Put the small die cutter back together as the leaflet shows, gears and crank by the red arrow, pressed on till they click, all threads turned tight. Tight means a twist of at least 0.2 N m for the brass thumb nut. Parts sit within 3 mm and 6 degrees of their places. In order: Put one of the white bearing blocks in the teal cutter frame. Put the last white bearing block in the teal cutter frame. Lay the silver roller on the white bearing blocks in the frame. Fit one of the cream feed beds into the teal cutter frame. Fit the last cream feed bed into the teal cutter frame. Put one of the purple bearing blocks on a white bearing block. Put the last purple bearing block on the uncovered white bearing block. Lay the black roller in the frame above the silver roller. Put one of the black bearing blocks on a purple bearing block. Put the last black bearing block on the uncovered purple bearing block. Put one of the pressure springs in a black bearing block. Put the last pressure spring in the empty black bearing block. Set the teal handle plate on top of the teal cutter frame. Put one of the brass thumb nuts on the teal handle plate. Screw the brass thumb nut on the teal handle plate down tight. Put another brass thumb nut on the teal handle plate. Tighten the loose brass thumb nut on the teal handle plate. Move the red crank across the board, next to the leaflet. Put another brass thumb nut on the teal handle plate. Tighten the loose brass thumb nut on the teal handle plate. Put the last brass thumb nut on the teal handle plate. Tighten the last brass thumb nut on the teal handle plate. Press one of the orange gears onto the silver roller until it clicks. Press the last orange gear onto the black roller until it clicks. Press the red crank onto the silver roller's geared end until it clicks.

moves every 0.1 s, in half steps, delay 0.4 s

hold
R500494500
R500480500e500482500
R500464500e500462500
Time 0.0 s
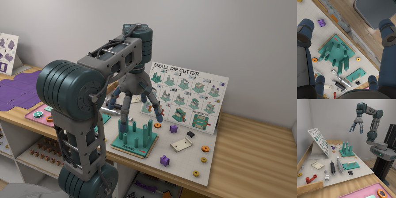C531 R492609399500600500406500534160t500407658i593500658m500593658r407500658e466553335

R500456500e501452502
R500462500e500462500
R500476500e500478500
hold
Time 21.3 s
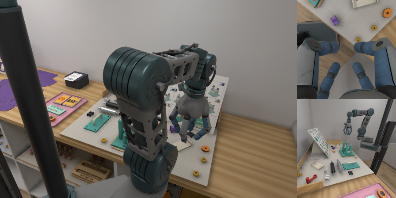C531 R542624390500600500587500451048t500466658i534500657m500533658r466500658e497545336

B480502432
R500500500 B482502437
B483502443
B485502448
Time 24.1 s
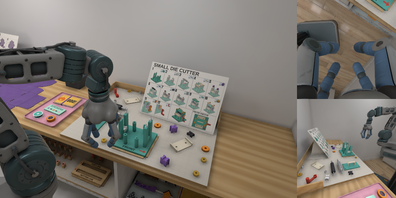C531 R462624382500600500581500441048t500466658i534500657m500533658r466500658e415545333

R504502499 B483498513
R506502499 B494498505
B504498506
B514498517
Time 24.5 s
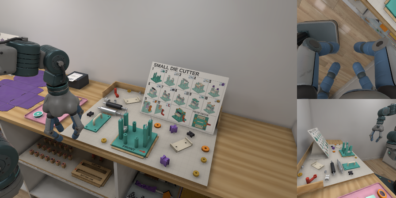C531 R433624388501600500588500453048t500466658i534500657m500533658r466500658e391545332

B522499532
B530500547
R498500502 B537501558
B543502566
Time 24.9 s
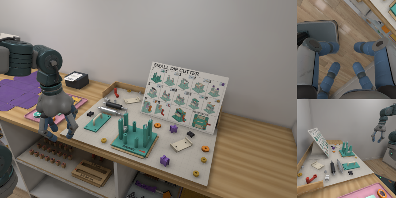C531 R430624388500600500589500454048t500466658i534500657m500533658r466500658e387545332

B549503573
B554503578
B557504582
B559505585
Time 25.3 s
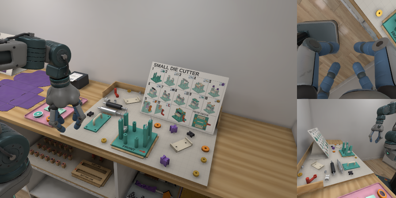C531 R432624402500600500594500466048t500466658i534500657m500533658r466500658e395545339

B559505586
B558505582
B557505579
B554505574
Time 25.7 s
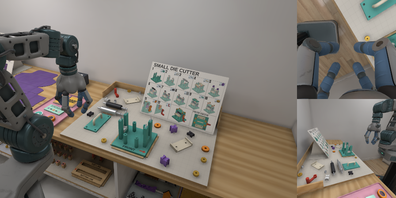C531 R430624426500600500599500487048t500466658i534500657m500533658r466500658e407545356

B549505567
B543504557
B537503546
B530503535
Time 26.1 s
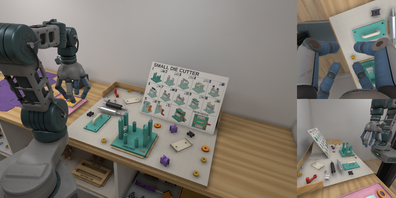C531 R422624450500600500599500511048t500466658i534500657m500533658r466500658e416545377

B521502526
B512502513
R503498498
hold
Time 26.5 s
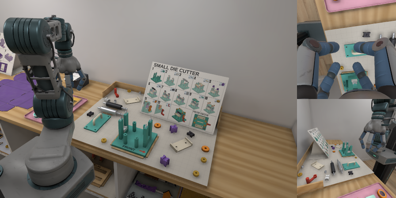C531 R412624466500600500596500528048t500466658i534500657m500533658r466500658e419545394

hold
hold
R509512516500502500500t500502500i498500501m500498500r502500500 B500500500
R522526534500504500500t500504499i497500500m500495499r505500499
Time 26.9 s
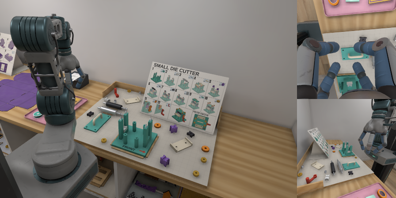C531 R411624470500600500595500531048t500466658i534500657m500533658r466500658e420545400

R535544559500506500500t500507498i492500498m500490497r509500497
R545554576500508500500t500501500i499500500m500500499r501500500
R551562584500510500500t500498501m500503501r498500501
R554566589503510500500t500497501
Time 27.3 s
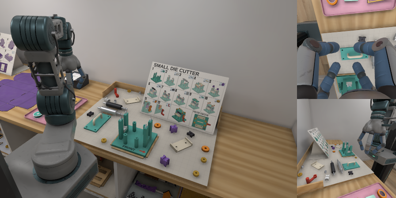C531 R412626472500600500595500530046t500468658i533500658m500532658r467500658e420545401

R554566589503508500500m500502501
R552566590503508500500
R552566590502510499500r499500500
R552566590502510499500
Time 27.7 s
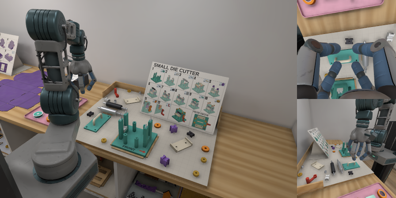C531 R420636485500600499597500525040t500470657i530500657m500529657r471500657e422544419

R553564588504510499500
R550560580504508499500
R538546564503506500500
R524530544503504500500
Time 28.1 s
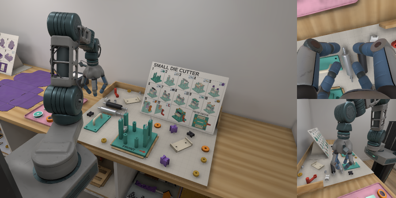C531 R432651506500600498598500518043t500469658i531500658m500531658r469500658e427549442

R512514523
hold
R500500503502500499500
R500500500
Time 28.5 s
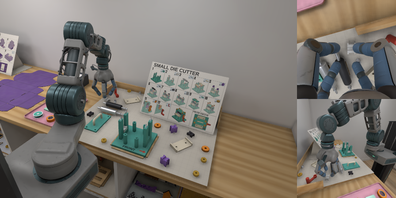C531 R441663521499600499599501512043t500469658i531500658m500531658r468500658e433560459

hold
R500508500
R502524499500502500500
R502534499
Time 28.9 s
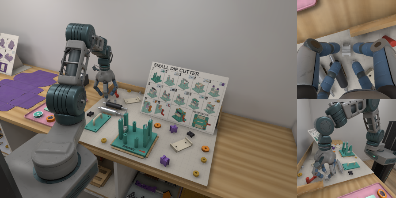C531 R442664523500600500599500512043t500469658i531500658m500531658r468500658e434562461

R502532499
R502526499
R502522499
R500516500
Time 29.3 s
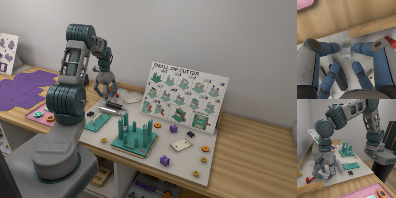C531 R442667523500600500599500511043t500469658i531500658m500531658r468500658e434563462

hold
R500502500
hold
Rt500505500i495500500m500495500r505500500
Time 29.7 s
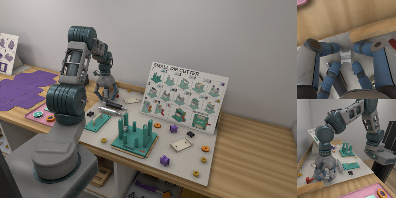C531 R443672523500600500599500511043t500469658i531500658m500531658r468500658e434565464

hold
Rt500506500i495500500m500495500r505500500
Rt500501500i499500500m500499500r501500500
Rt500503498i495500498m500494497r505500498
Rt500506497i491500496m500489495r509500496
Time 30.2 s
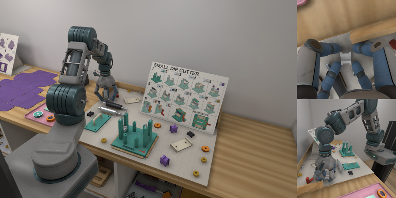C531 R443673523500600500599500511039t500471658i529500658m500529658r471500657e434566465

R500496500m500491496
R500488500t500504499i495500498m500494498r506500498
R500476500
R500462500
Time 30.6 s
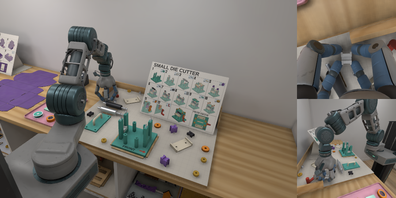C531 R443673523500600500599500511034t500474657i526500657m500527657r474500657e434566465

R500458500t500504498m500493497
R500464500
R500476500
hold
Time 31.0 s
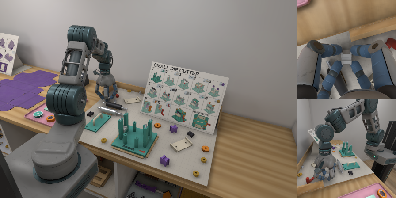C531 R443669523500600500599500511033t500474657i525500657m500526657r474500657e434565464

hold
hold
R506478491500508500500
R512452482500514500500
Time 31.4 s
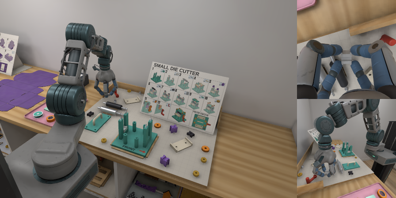C531 R443663523500600500599500511033t500474657i525500657m500526657r474500657e434562461

R522422469500524500500
R528404460500530500500r507500497
R536394450498536501500i494500498m499492497r508500497
R540396439498538501500t500505498i493500497m499491496r509500496
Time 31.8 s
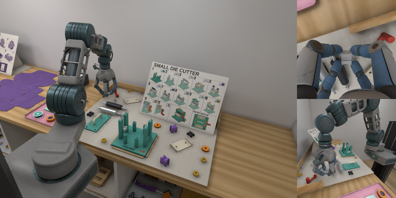C531 R443660522500600500600500507033t500474657i525500657m500526657r474500657e434561460

R553414426497540500500t500506498m499490496
R560434413497542500500m499490496r509500496
R569460401496540501500m499490496
R572480394497538502500m499490496
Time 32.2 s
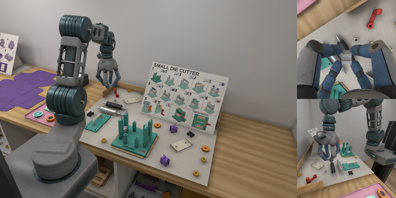C531 R449640513500600501599500485033t500474657i525500657m500526657r474500657e435552448

R574494393498538501500
R574498393497536500500
R574500393497536500500
R575500392497536500500
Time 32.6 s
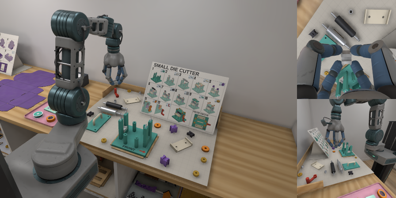C531 R462628494500600500591500458033t500474657i525500656m500526657r475500657e436546432

R574500390497536500500
R573500392496536501500
R572504394496536501500
R574508393497536500500
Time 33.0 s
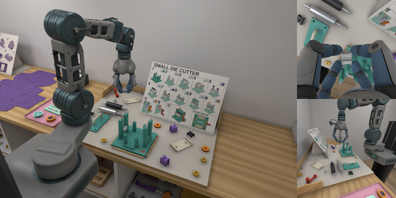C531 R477628472499600500577501436033t500474657i525500656m500526657r475500657e436544418

R572518394497536500500
R568530402497534500500
R553542426497528500500
R534544451499518498500
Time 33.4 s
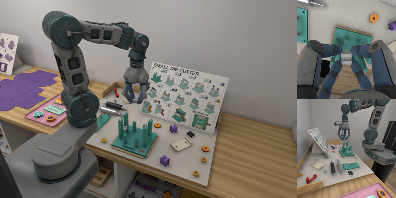C531 R492628450499600499558500418033t500474657i525500656m500526657r475500657e436544411

R515538477499508498500
R504530492
R500518500
Rt500503499i497500499m499494498r506500498
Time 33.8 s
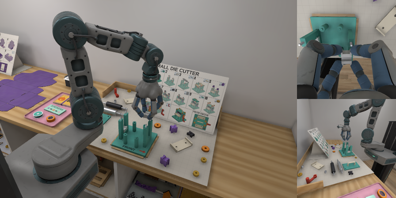C531 R505635432498600499538499408033t500475657i525500656m500526657r475500657e442544409

Rm499494498
Rm499493498
Rm499493497
R500502500
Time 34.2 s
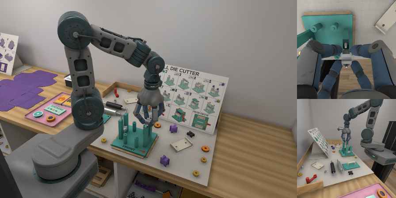C531 R506640430498600498536499407033t500474657i525500657m500526657r475500657e446544410

R500508500502500499500
R497512500
R497512500
R500510500
hold
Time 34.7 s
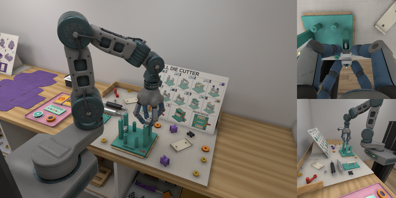C531 R506641430499600498536499407033t500474657i525500657m500526657r474500657e446544410

hold
hold
R500516500
R500534500
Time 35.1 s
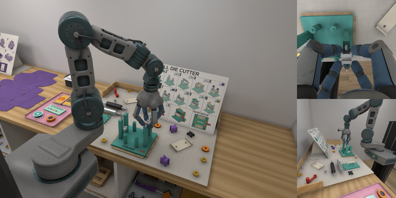C531 R506643430499600499536499407033t500474657i525500657m500526657r474500657e446544410

R500546500
R500550500t500504498i495500498m499492497r507500497
R500552500500500497500t500505498i494500497m499491496r508500496
R498550501t500506498i493500497m499490496r510500496
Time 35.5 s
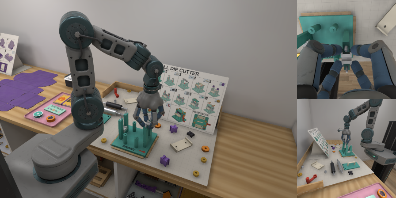C531 R506645430499600499536499407033t500474657i525500657m500526657r474500657e447544410

R498538501m499490496
R500524500m499490496
R500516500m499490496
R500512500t500503499i496500499m499494498r506500498e507504510
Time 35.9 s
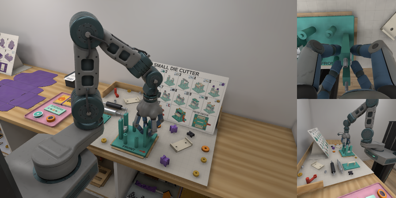C531 R506656430500600499536499407033t500474657i525500656m500526657r475500656e454544412

R500508500t500501499i499500499m500498499r502500499
Rt500499500i501500500m500501500r499500500
Rt500497500i503500500m500503500r497500500
Rt500495500i505500500m500505500r495500500
